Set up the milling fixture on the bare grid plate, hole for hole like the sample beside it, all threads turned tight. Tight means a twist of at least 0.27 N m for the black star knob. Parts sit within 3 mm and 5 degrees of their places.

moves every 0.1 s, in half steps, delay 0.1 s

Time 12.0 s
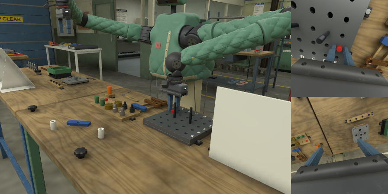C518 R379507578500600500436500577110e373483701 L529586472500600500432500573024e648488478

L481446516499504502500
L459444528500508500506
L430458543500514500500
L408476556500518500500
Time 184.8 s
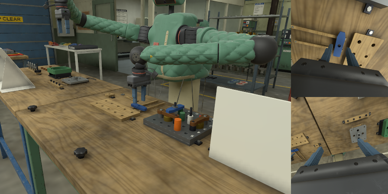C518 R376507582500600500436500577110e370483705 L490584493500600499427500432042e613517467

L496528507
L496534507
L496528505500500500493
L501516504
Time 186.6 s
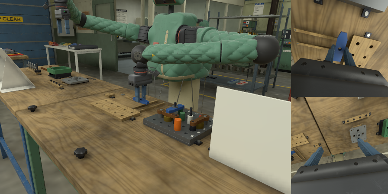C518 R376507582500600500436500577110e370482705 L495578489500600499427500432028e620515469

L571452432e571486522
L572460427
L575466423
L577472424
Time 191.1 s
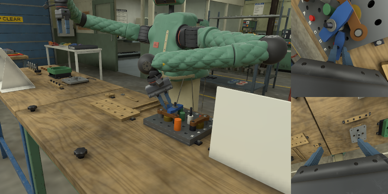C518 R376508582500600500436500577110e370483705 L524585473544590498410544505000e625518471

hold
hold
hold
L509504505500498500500
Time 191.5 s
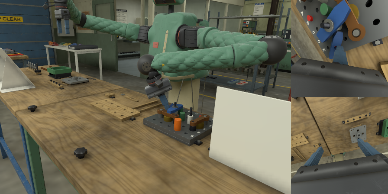C518 R376507582500600500436500577110e370483705 L523585473543590498410543505000e626518471

L507504504
hold
hold
hold
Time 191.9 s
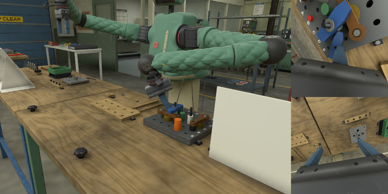C518 R376507582500600500436500577110e370483705 L524585473543590497410543505000e626518471

L503496505
L499486504
L493476504
L488468505501500502540
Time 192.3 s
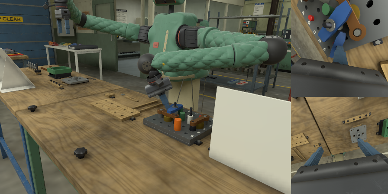C518 R376507582500600500436500577110e370483705 L523583473543590498410543505000e625518471

L494468507501502513540
L504472507502502523540
L516480511502504530540
L520488512504504532519
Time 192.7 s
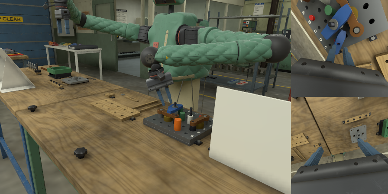C518 R376507582500600500436500577110e370483705 L523578474531595498405531507041e633516474

L522496512504504532500
L520500512504504532500
L515502513504506532500
L510500509502504530500
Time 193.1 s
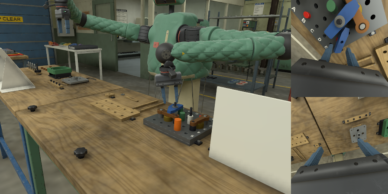C518 R376507582500600500436500577110e370483705 L527578476509600500401509511042e649514482

L504498507501502519500
hold
hold
hold
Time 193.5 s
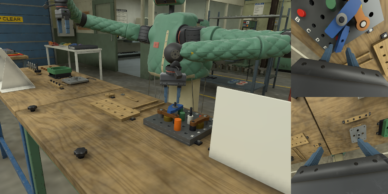C518 R376507582500600500436500577110e370483705 L527579477500600500401500511042e653513485

hold
L503496503
hold
L503498503
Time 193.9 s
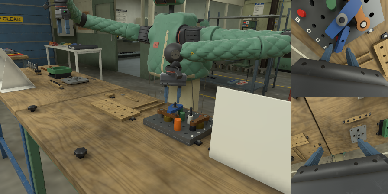C518 R376507582500600500436500577110e370483705 L528579477500600500401500511042e654513485

L501498502
hold
hold
L498504506500510500500
L498510508500518500500
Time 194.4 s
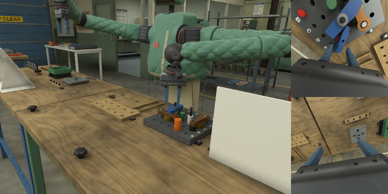C518 R376507582500600500436500577110e370483705 L528579477500600500401500512042e654513485

L498520508500514500500
L501526504
L501528504
L501524502
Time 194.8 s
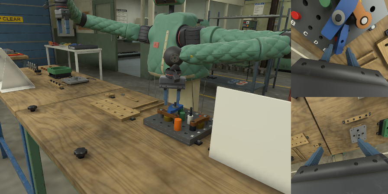C518 R376507582500600500436500577110e370483705 L528584477500600500402500520042e653514484

L501516502
L499510502
hold
hold
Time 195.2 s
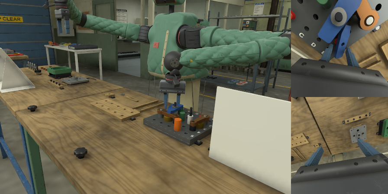C518 R376507582500600500436500577110e370483705 L528588477500600500402500520042e653514484

hold
L501496504500500500496
hold
hold
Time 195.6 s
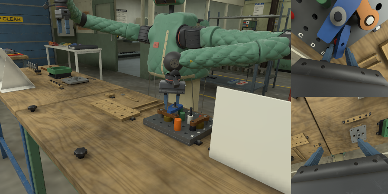C518 R376507582500600500436500577110e370483705 L528588478500600500402500520038e653514484

hold
L499496502499500502462
hold
hold
hold
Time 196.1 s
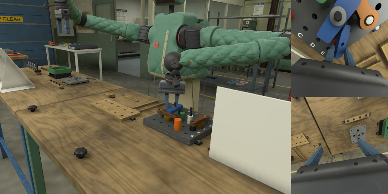C518 R376507582500600500436500577110e370483705 L527588477500600500402500520029e653514484

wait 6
L499490504
L496486505500502500500
L487484515500510500500
L479486525498520499500
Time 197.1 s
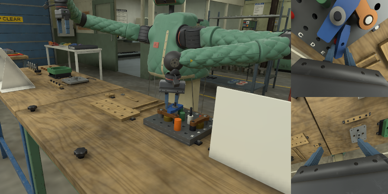C518 R376507582500600500436500577110e370483705 L527586478500600501402500521029e652514484

L463488535498532499500
L453492543500538500500
L449500542500538500500e435506465
L453508537500538500500e434510469
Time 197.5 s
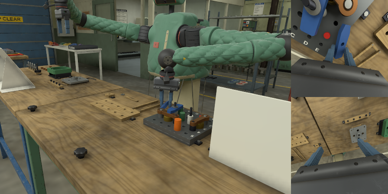C518 R376507582500600500436500577110e370483705 L519585485500600500409500542029e643516479

L466514526500534500500e451510476
L481522517500528500500
L492522508
L497522503499506502500
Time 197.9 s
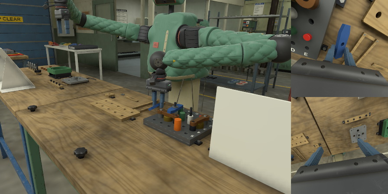C518 R376508582500600500436500577110e370483705 L512590489500600500421500561029e637517475

L501518502
L501510502
L499504502
L499500502498500499519
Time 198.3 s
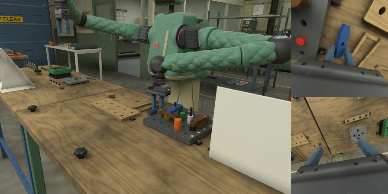C518 R376507582500600500436500577110e370483705 L512594489500600500422499562029e637518475

hold
hold
hold
hold
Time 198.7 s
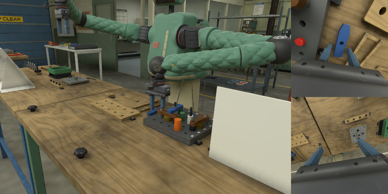C518 R376507582500600500436500577110e370483705 L512594489500600500422500562048e637518475

L504496499
L508496494
L501494490
L491494487
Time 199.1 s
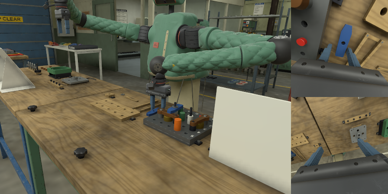C518 R376507582500600500436500577110e370483705 L513594488500600500422500562048e638518476

L483496485
L486498484
L492498490
L499496498
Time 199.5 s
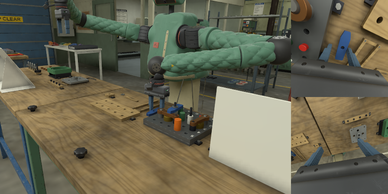C518 R376507582500600500436500577110e370483705 L510594484500600500422500562048e635519475

hold
hold
L491498504500502500500
L482502505500504500500
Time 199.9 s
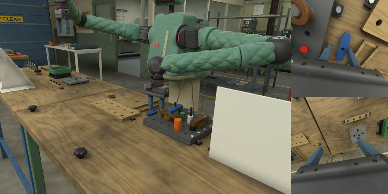C518 R376507582500600500436500577110e370483705 L510593484500600500422500562048e635519474

L484502506
hold
hold
L501496502500500500487
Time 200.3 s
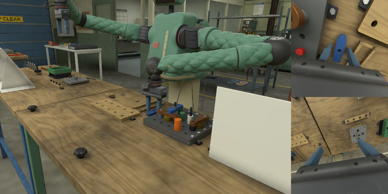C518 R376508582500600500436500577110e370483705 L508594484500600500423500563048e633519474

hold
hold
hold
L501498502500500500465
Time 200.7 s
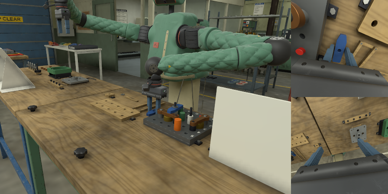C518 R376507582500600500436500577110e370483705 L508594484500600500423500563035e632519474

hold
hold
hold
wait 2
L499484502
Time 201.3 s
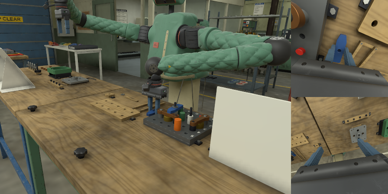C518 R376507582500600500436500577110e370483705 L508594484500600500423500563028e632519474

L500466500
L505436495500492500500
L514414487500484500500
L523414475500474500500
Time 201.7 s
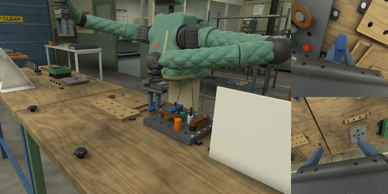C518 R376507582500600500436500577110e370483705 L509584483500600500419500559028e635517475

L530432467500466500500
L531452463500462500500
L532462461498460499500
L532468459498460499500
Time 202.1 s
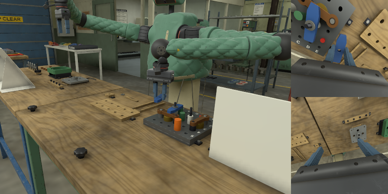C518 R376507582500600500436500577110e370483705 L515573475500600500407500536028e642514478

L531472463500462500500
L533476463500460500500
L533480463500460500500
L532482461500462500500
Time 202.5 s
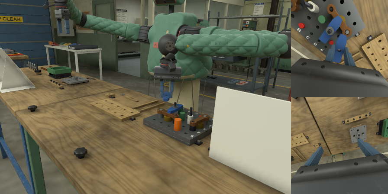C518 R376507582500600500436500577110e370483705 L522569467500600500400500509028e648513481

L532482461500462500500
L532482461498460499500
L533482462498460499500
L533482463500462500500
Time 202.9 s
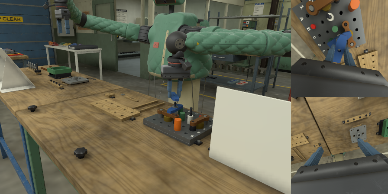C518 R376507582500600500436500577110e370483705 L529566459500600500402500481028e653512484

L533482463500460500500
L533480462500460500500
L531482463500460500500
L532486461500462500500
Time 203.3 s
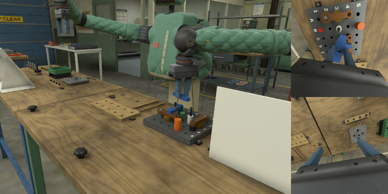C518 R376507582500600500436500577110e370483705 L536564450500600500411500455028e657511487

L533492463498462499500
L530506467498466499500
L523522475500472500500
L514526485500482500500
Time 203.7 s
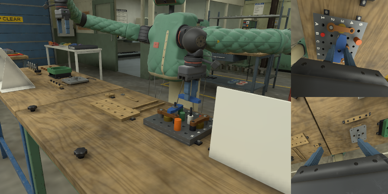C518 R376507582500600500436500577110e370483705 L542566443500600500424500435028e660511489

L505524495
hold
L501500504
hold
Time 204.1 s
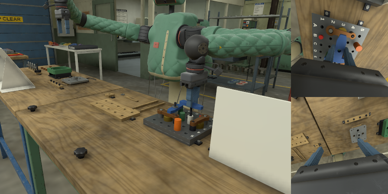C518 R376507582500600500436500577110e370483705 L542569442500600500427500432028e661511490

hold
L499496502
L499498502
L499500502
